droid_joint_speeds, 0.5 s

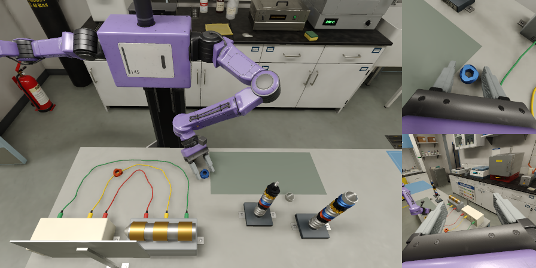R joints 141 106 75 89 -4 -90 147, 435 -500 1259, 65 76 -7, 76 -64 9, 94. L joints 88 46 55 127 -13 115 93, 455 235 821, 62 43 -66, 57 -82 0, 53. Torso joints 731. Base. Camera 877 216 1562, -64 0 -76, -2 100 1

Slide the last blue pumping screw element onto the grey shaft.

[0.00, 0.00, 0.00, 0.00, 0.00, 0.00, 0.00, 0.00, 0.04, 0.03, 0.02, 0.04, 0.02, 0.03, -0.05, 1.00, 0.001, 0.000, 0.000, 0.000]
